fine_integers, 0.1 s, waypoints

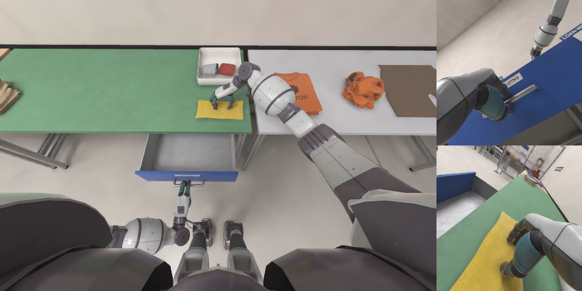R 723 -25 826, 1 2 -100, 4 100 2, 56, tips 21 20 153, 30 96 154, 6 96 154. L 301 171 675, 93 -1 -38, -38 0 -93, 0, tips 22 -51 152, 31 -63 154, 7 -57 151. Base. Head 0 63. Camera 111 0 1514, 45 0 -89, 0 -100 0
72278,-2466,82593,557,31337,356,5571,2071,2003,15327,2991,9593,15442,577,9634,15445,30055,17140,67541,-14860,14913,-10102,0,2160,-5106,15172,3106,-6255,15373,712,-5701,15139,0,0,0,8,10986

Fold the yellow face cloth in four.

72227,-2507,82510,551,31327,350,5543,2111,2055,15331,2992,9611,15443,580,9656,15450,29915,17035,67737,-14899,14989,-10071,0,2907,-8001,13867,2846,-4325,14383,636,-5290,14813,9,-1,0,5,10986
